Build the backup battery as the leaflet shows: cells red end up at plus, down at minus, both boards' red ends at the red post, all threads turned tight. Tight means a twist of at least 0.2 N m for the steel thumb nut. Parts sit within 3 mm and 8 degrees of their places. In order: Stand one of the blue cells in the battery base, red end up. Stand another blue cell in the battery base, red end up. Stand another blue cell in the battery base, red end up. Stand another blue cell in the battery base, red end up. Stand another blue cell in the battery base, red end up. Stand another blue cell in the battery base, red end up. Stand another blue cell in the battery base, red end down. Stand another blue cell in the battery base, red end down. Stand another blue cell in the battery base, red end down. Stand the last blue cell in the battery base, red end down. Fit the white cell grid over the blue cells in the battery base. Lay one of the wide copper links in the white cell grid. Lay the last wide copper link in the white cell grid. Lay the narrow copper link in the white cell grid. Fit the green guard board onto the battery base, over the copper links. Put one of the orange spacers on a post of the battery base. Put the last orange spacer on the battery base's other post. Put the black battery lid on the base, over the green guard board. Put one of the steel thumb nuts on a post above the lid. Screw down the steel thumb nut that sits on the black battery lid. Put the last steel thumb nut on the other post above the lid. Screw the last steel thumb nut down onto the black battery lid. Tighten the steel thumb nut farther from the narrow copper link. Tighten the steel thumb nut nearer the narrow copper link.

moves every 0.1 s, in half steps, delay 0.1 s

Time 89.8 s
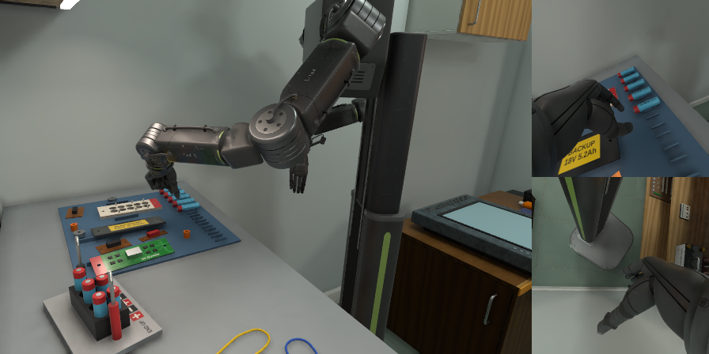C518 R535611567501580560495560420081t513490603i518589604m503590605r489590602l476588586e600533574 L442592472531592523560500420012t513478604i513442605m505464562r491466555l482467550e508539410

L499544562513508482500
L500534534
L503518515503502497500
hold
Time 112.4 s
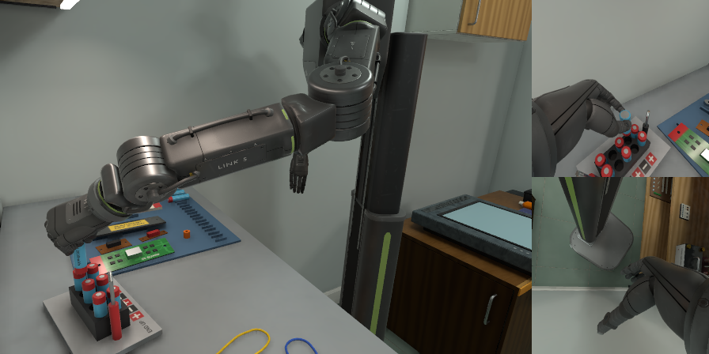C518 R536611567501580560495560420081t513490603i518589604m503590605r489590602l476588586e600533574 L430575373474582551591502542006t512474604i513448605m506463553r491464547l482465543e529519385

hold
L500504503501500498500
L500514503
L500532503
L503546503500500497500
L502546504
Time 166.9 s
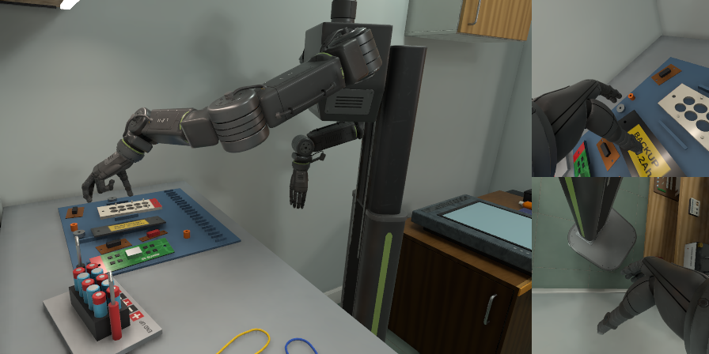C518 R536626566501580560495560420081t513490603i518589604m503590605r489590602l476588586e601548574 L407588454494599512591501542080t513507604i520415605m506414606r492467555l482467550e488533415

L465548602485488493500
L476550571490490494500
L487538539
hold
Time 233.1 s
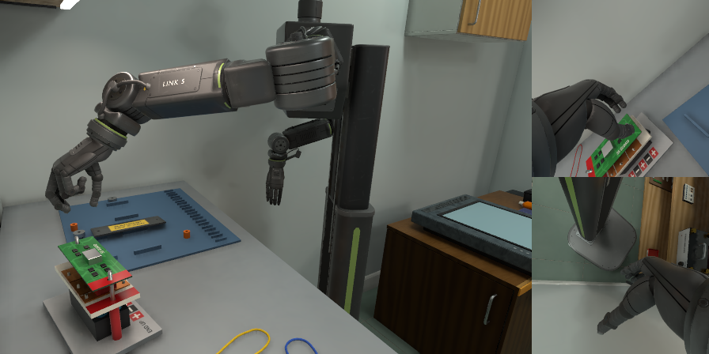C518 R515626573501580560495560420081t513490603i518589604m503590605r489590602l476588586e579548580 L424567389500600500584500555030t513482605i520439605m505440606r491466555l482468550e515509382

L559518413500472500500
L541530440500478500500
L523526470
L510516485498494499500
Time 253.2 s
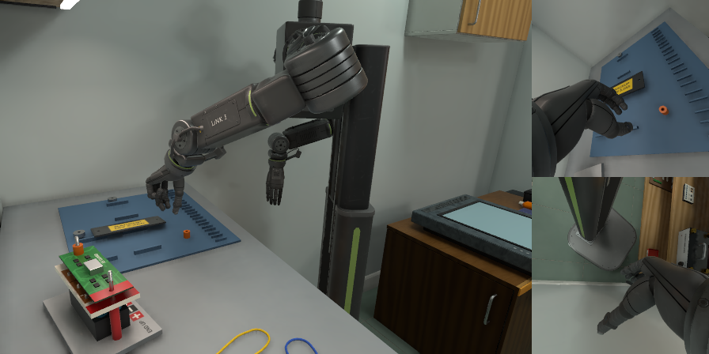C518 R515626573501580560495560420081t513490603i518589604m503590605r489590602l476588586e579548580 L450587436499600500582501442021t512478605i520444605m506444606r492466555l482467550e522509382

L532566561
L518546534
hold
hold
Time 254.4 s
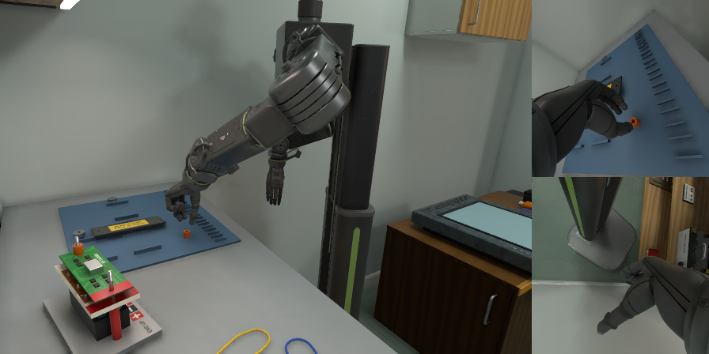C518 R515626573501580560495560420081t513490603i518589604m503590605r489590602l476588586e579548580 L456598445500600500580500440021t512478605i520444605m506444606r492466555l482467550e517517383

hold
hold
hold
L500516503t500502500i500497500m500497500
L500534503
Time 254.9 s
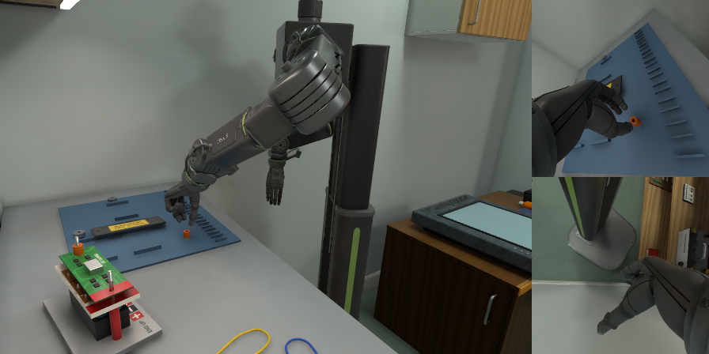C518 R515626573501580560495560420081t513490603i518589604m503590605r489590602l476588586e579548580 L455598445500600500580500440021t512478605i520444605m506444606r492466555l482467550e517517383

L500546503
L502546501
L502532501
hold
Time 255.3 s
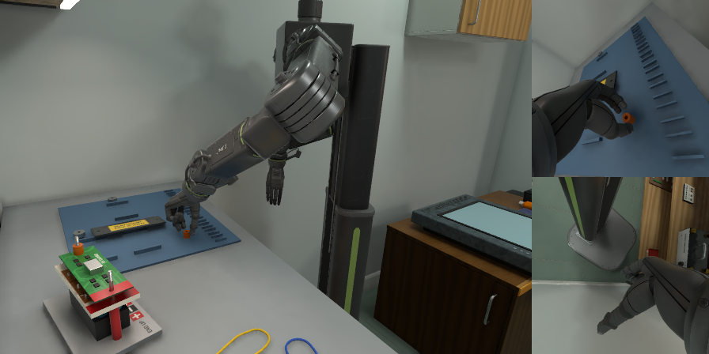C518 R515626573501580560495560420081t513490603i518589604m503590605r489590602l476588586e579548580 L455605445500600501580501440026t512480605i520442605m506441606r492466555l482467550e515520384

hold
hold
hold
L500500500t500493500i500504500m500506500
L500502500
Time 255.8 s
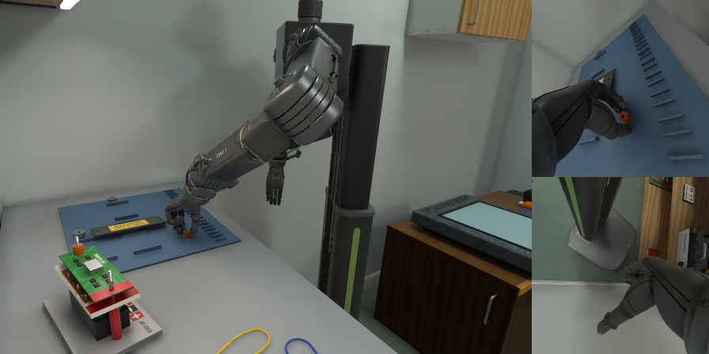C518 R515626573501580560495560420081t513490603i518589604m503590605r489590602l476588586e579548580 L455606445500600500580501440026t512480605i520442605m506441606r492466555l482467550e515521385

Lt500493499i500504500m500506499
Lt500494499i500505500m500506499
L500500503t500495500m500506500
Li500505500
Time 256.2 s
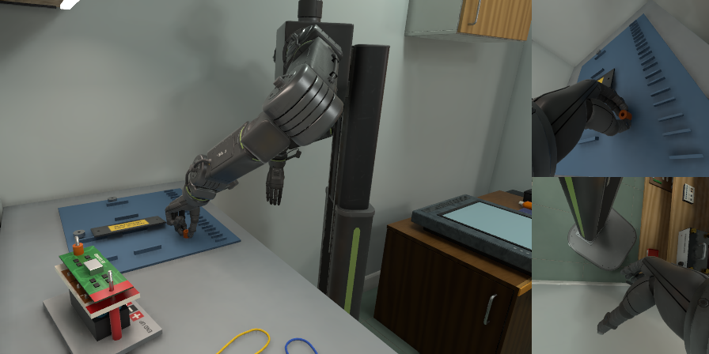C518 R515626573501580560495560420081t513490603i518589604m503590605r489590602l476588586e579548580 L455607445500600500580501440011t512472604i520447605m506449605r492466555l482467550e515521385

Lt501499500i500501500m499500500
Lt501493497i499502499m499502498r500500499l500500499
Lt502488495i499504498m499504497r500500497l501500498
Lt501488495i499505498
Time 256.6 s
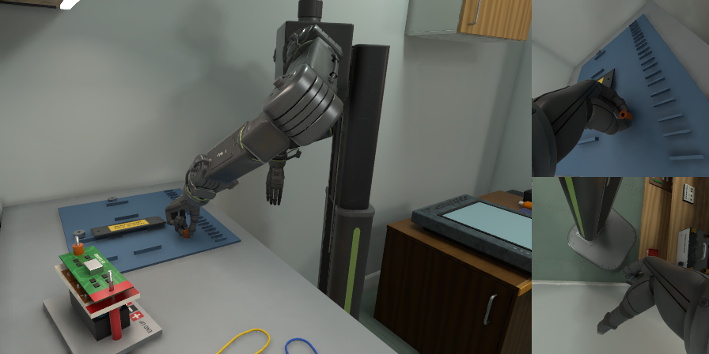C518 R515626573501580560495560420081t513490603i518589604m503590605r489590602l476588586e579548580 L455607445500600500580500440010t512472605i520448606m505450605r492466555l482467550e515522385

Lt500493498l501499498
L500494500r500500498l501500498
L500474497r500500498
L499452489498498499500r500500498l500500498
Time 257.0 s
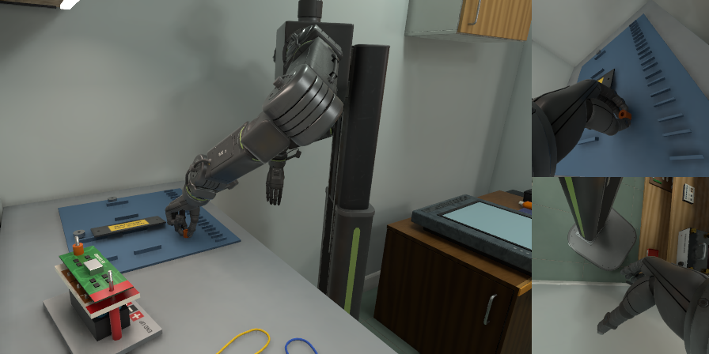C518 R515626573501580560495560420081t513490603i518589604m503590605r489590602l476588586e579548580 L455607445500600500580500440008t512470604i520448605m505451605r492466552l483467547e515522385

L498430469498492499500
L494420445500488500500m500503499r500500498l500500498
L492422417500482500500t500491497r500500498l500500498
L489430396500478500500t501490497i499505499m500504499r500500498
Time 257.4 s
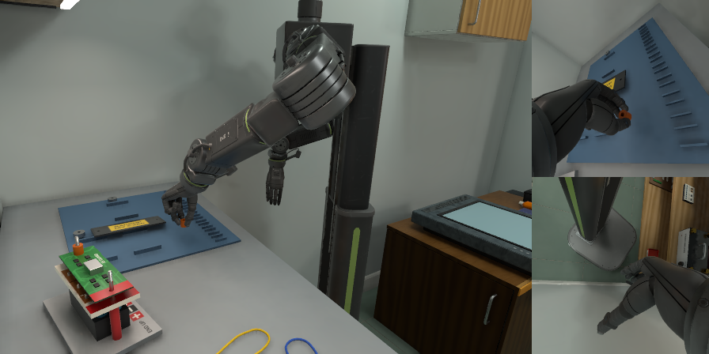C518 R515626573501580560495560420081t513490603i518589604m503590605r489590602l476588586e579548580 L455596439500600500583500444008t512470604i520448605m505451605r492466550l482467545e519515383

L488436385500474500500t501489496i499506498m500505498r500499498l500499499
L488440379500474500500t501489496l500499499
L486442378500474500500t500493498i499505499m500504499
L486444378500474500500r499499499l500499499
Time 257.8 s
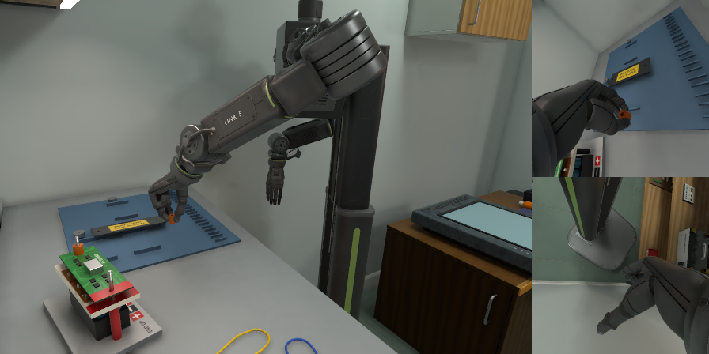C518 R515626573501580560495560420081t513490603i518589604m503590605r489590602l476588586e579548580 L453586421500600500590500456007t512470604i520449605m505451605r492465548l482466543e528503381

L486448375500472500500
L487452373500472500500
L487458371500472500500e526484504
L486462369497472500500t501491497i499505498m500504498r500499500
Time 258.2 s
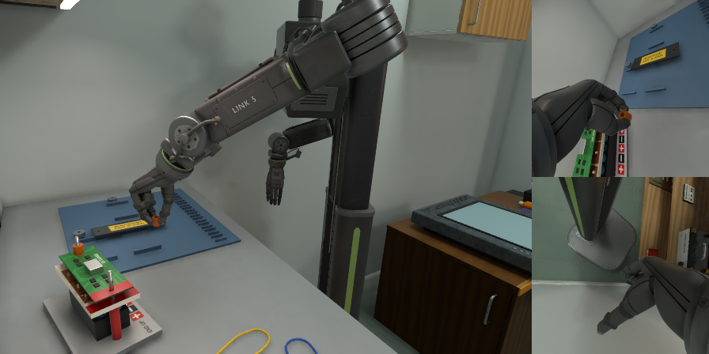C518 R515626573501580560495560420081t513490603i518589604m503590605r489590602l476588586e579548580 L451578401500600500595500470008t512470604i520449606m505451605r491465547l482465543e534496382

L486472369497472500500t501489496
L487482368497470500500t501488496i499506498m500505497
L487490368500470500500
L489496372500472500500
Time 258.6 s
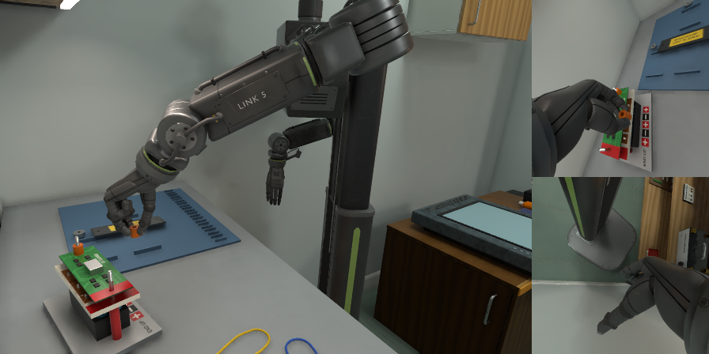C518 R515626573501580560495560420081t513490603i518589604m503590605r489590602l476588586e579548580 L449573379500600500599500485007t512470604i520449605m505451605r491464547l482465543e537495382

L489504390500476500500
L492510414497480500500
L495508448
L498506475
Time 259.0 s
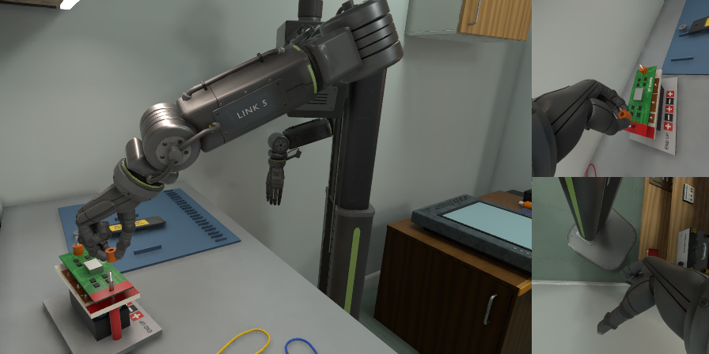C518 R515626573501580560495560420081t513490603i518589604m503590605r489590602l476588586e579548580 L447574361500600501600500498007t512470604i520449605m505451605r491464547l482465543e534498382

hold
L500500500
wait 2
L502502501503500505500
L503506500506500508500
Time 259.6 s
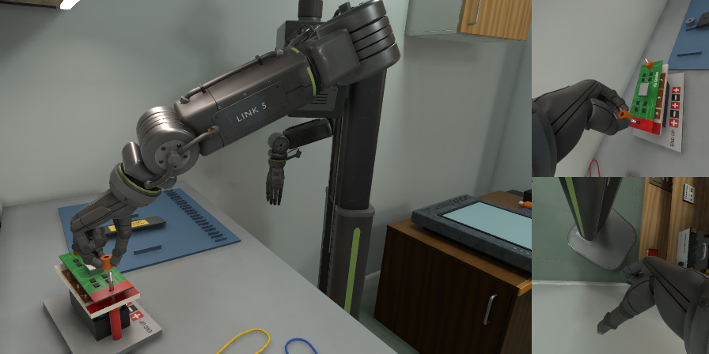C518 R515626573501580560495560420081t513490603i518589604m503590605r489590602l476588586e579548580 L447575359500600500600500500007t512470604i520449605m505451605r491464547l482465543e533499381

L503510500
L503514500
L502516501
L500514503
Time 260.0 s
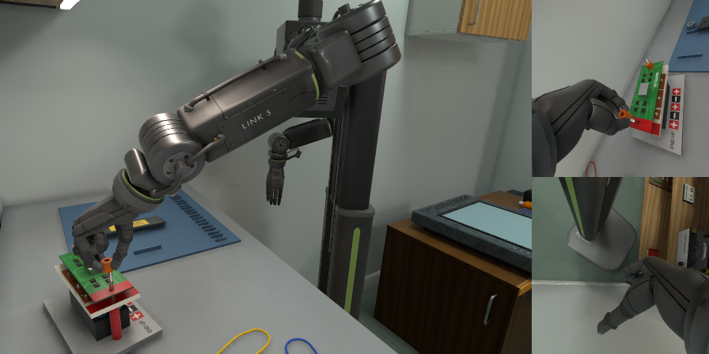C518 R515626573501580560495560420081t513490603i518589604m503590605r489590602l476588586e579548580 L448576359497600502600503500007t512470604i520449605m505451605r491464547l482465543e533499381

hold
Lt500493498i499505499m500503499
hold
Li499505498
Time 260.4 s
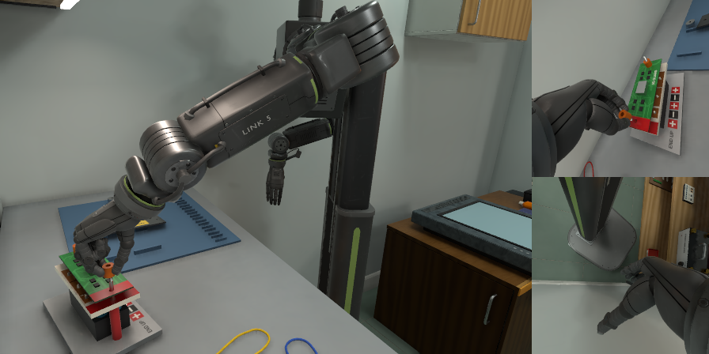C518 R515626573501580560495560420081t513490603i518589604m503590605r489590602l476588586e579548580 L448578359497600502600503500007t512470604i520449605m505451605r491464547l482465543e532500381

hold
hold
hold
L502512501
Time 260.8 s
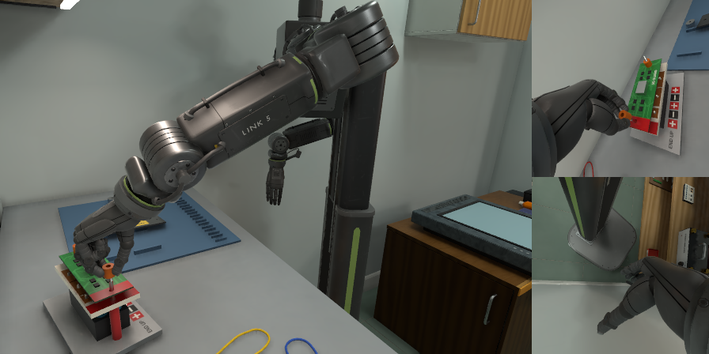C518 R515626573501580560495560420081t513490603i518589604m503590605r489590602l476588586e579548580 L448578359497600502600503500008t511470604i520449605m505451605r491464547l482465543e532500381

L502524501
L502532501
L500532503
L500524503
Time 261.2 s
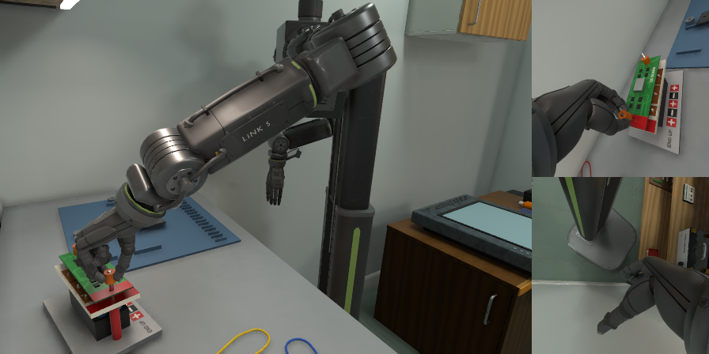C518 R515626573501580560495560420081t513490603i518589604m503590605r489590602l476588586e579548580 L448581359497600503600503500008t511470604i520449605m505451605r491464547l482465543e531501381

hold
L500502500499500502500
hold
hold
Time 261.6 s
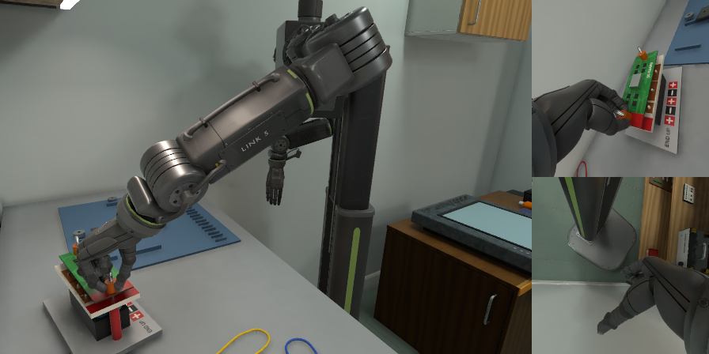C518 R515626573501580560495560420081t513490603i518589604m503590605r489590602l476588586e579548580 L448584359497600503600503500008t511470604i520449605m505451605r491464547l482465543e530502381

hold
L500500503t501496499i499502499m500502499
L500502503t499500500i500501500m500501500
Lt500501500i500499500m500499500
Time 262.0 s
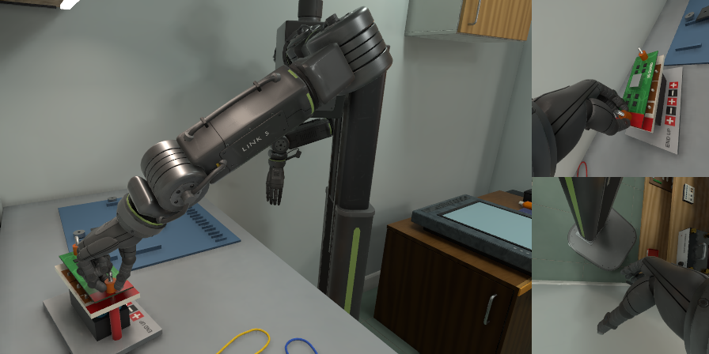C518 R515626573501580560495560420081t513490603i518589604m503590605r489590602l476588586e579548580 L448584359496600502600504500008t512471604i520449605m505451605r491464547l482465543e530502381

Lt500502500i500498500m500498500
Lt500502500i500497500m500497500
L499496502t500503500i500497500m500496500
L499476502t500504500i500497500m500496500r500500501l500500501
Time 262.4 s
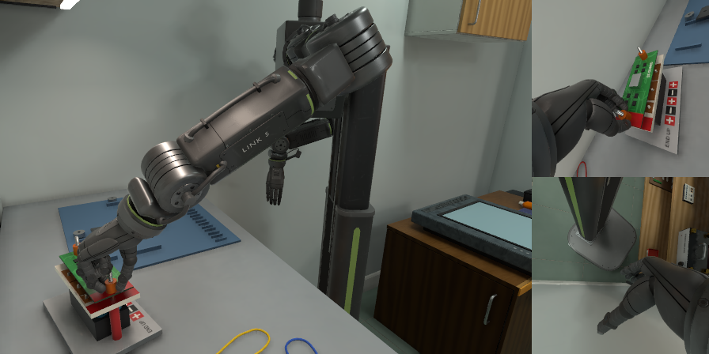C518 R515626573501580560495560420081t513490603i518589604m503590605r489590602l476588586e579548580 L448584359496600502600504500013t511473604i520446605m505448605r491464547l482465543e530502381

L499454502t501503500i500499500r500502503l500500502
L500440503t501502500r500501503l500501503
L500440503t501501500r500502505l501502505
L500456503l500501503
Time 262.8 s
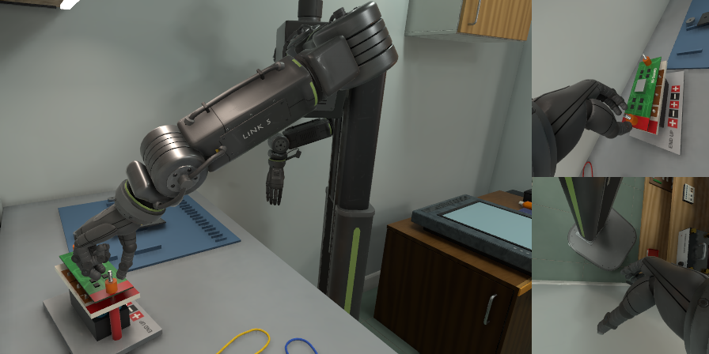C518 R515626573501580560495560420081t513490603i518589604m503590605r489590602l476588586e579548580 L448578359496600502600504500019t512476604i520445605m505445605r491465550l482466545e532500381

Lr500500503l500500502
Lr500500502l500500501
Lr500500502l500500501
Ll500500501
Ll500500501
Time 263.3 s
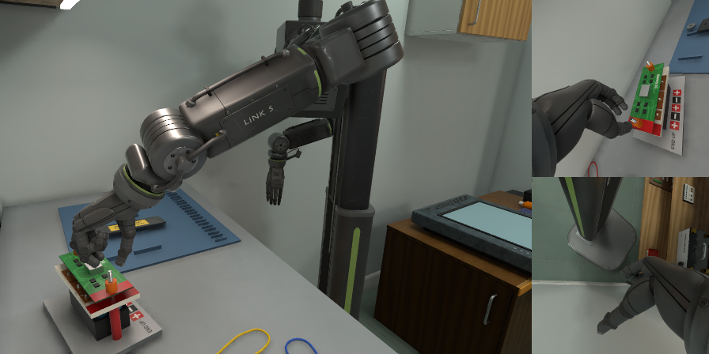C518 R515626573501580560495560420081t513490603i518589604m503590605r489590602l476588586e579548580 L448574359496600502600504500019t512477604i520445605m505445605r492466554l482467548e534498382

Lr500500501
Ll501500501
L502498504
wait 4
L492498525500506500500t500506500i500494500m500494500
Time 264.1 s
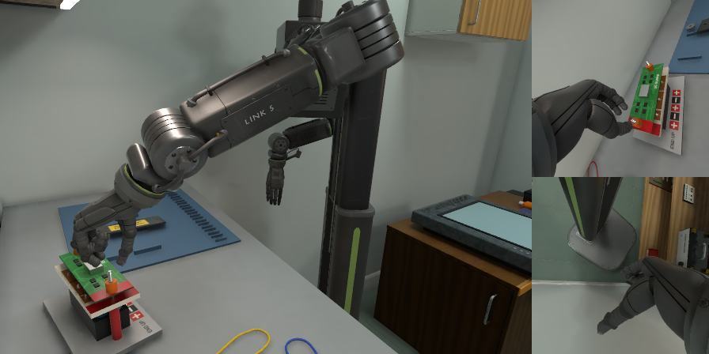C518 R515626573501580560495560420081t513490603i518589604m503590605r489590602l476588586e579548580 L448574359496600502600504500019t512477604i520445605m505445605r492466556l482467550e534498382

L484498549500514497500t500511500i500489500m500488500
L472498584500526497500t500516500i500484500m500484500
L465500612498534496500t500518500i500482500m500482500
L459502631498538496500t500517500i500484500m500484500
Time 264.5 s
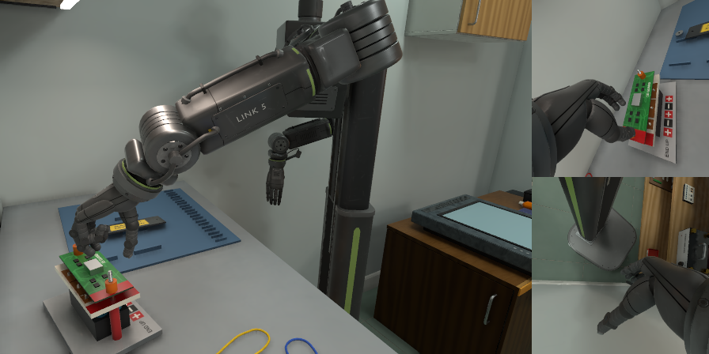C518 R515626573501580560495560420081t513490603i518589604m503590605r489590602l476588586e579548580 L445574367497600502600503491044t512489605i520432605m505432605r492466556l482467550e533498382

L457506637498540496500
L455510638498542496500
L457516640498542496500
L457520640498542496500
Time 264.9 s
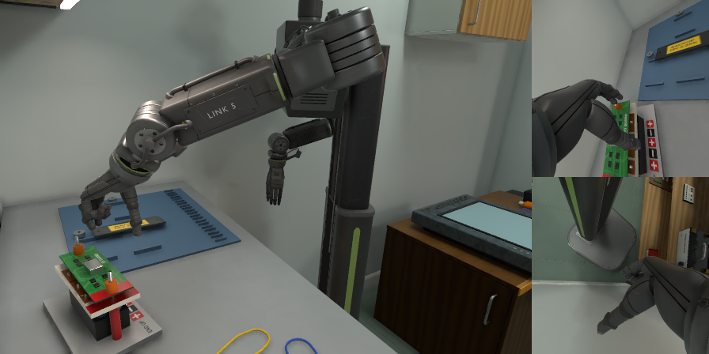C518 R515626573501580560495560420081t513490603i518589604m503590605r489590602l476588586e579548580 L438575388500600501595500469071t512503605i520419605m505419605r492466556l482467550e528501381

L457524640498542496500
L457528637498542496500
L458534635498540496500
L458536635497540497500
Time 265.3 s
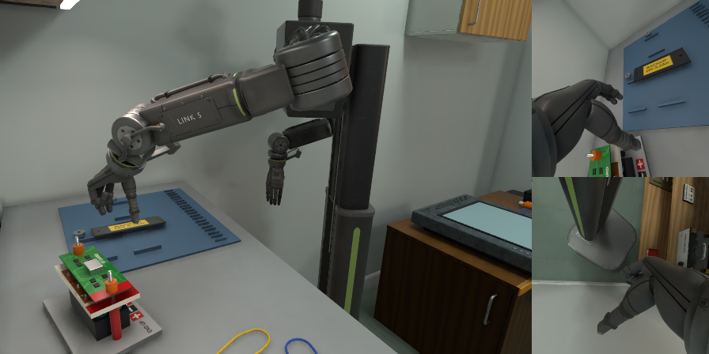C518 R515626573501580560495560420081t513490603i518589604m503590605r489590602l476588586e579548580 L431579410503600499585497448072t512503605i520419605m505418605r492466556l482467550e518509382

L458538635496540499500e407554531
L460538636496540499500
L461538635494540498500
L461540632494540498500
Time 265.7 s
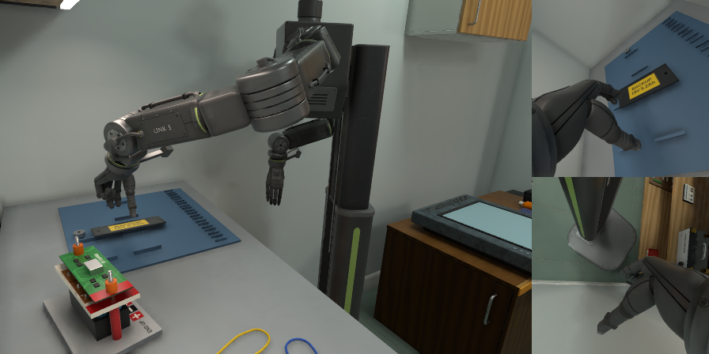C518 R515626573501580560495560420081t513490603i518589604m503590605r489590602l476588586e579548580 L424586431504600497572495430072t512503605i520419605m505418605r492466556l482467550e504518386

L463544623496538499500
L471548599498530499500
L483550569498520499500
L492536538
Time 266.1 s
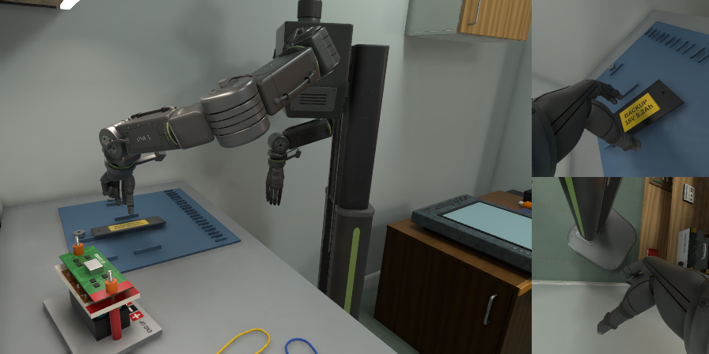C518 R515626573501580560495560420081t513490603i518589604m503590605r489590602l476588586e579548580 L418593450505600494556492418072t512503605i520419605m505418605r492466556l482467550e489526395

L498520517499504502500
hold
hold
hold
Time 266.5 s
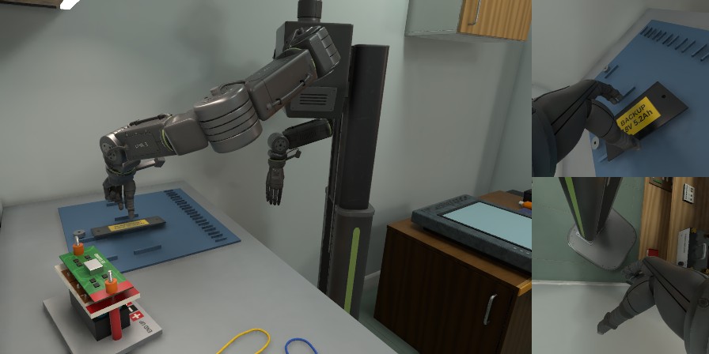C518 R515626573501580560495560420081t513490603i518589604m503590605r489590602l476588586e579548580 L417597453505600493554491416072t512503605i520419605m505418605r492466556l482467550e486529399

hold
hold
hold
L503498500
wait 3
L502516501
L502530501
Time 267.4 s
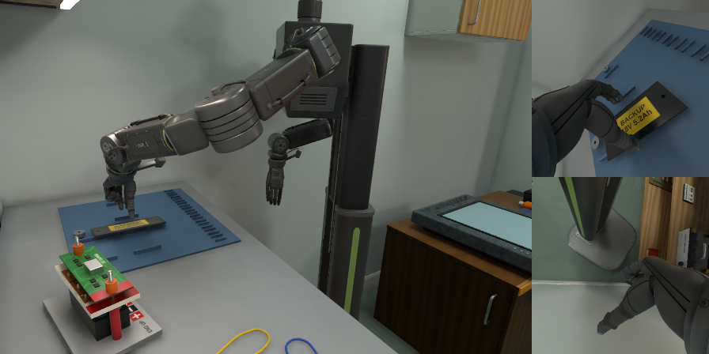C518 R515626573501580560495560420081t513490603i518589604m503590605r489590602l476588586e579548580 L417597453504600493554492416072t512503605i520419605m505418605r492466556l482467550e486529398

L502540501
L500538500
L502536501
L502532501
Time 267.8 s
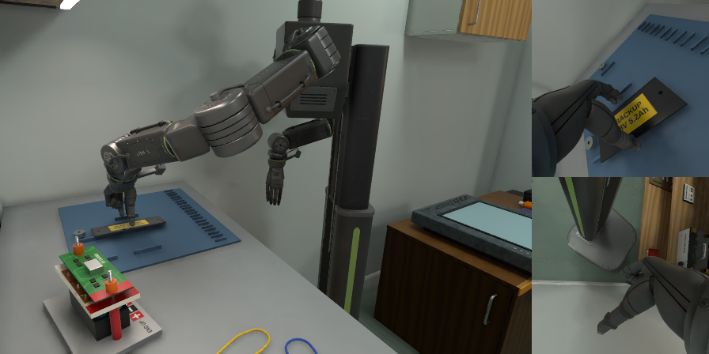C518 R515626573501580560495560420081t513490603i518589604m503590605r489590602l476588586e579548580 L417602453505600493554492416072t512503605i520419605m505418605r492466556l482467550e486532400

L502522501
Le496500502
hold
L503504500
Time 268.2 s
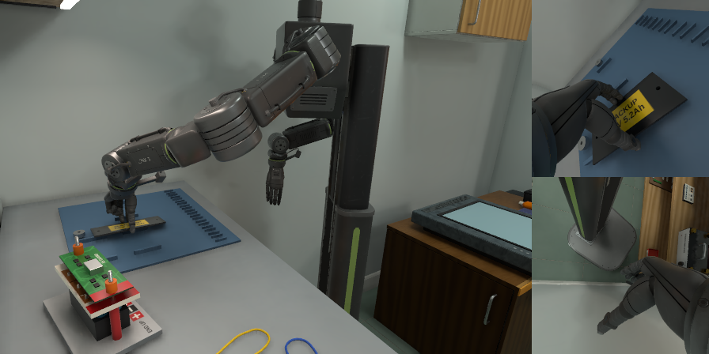C518 R515626573501580560495560420081t513490603i518589604m503590605r489590602l476588586e579548580 L417606453504600493554492416072t512503605i520419605m505419605r492466556l482467550e486534401

Li499500500m501500501
hold
Lt500495500i500505500m501506501
hold
Li500505500m500505500
L503502500t500501500i500506500m500505500
Li500501500m500505500
